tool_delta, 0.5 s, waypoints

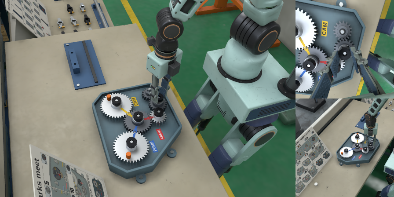R 90 727 653, 0 100 0, 71 -1 70, 31. Base. Camera 828, 5 75 65, 100 -7 0

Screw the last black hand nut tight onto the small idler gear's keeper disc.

R500500500500500500515
